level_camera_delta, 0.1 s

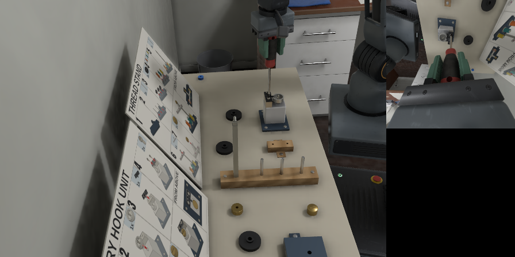R 162 555 983, 0 100 -3, -96 -1 -27, 32. Base. Camera 807, -5 63 77, 100 8 0

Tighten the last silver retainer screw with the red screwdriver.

R500501501501552499490
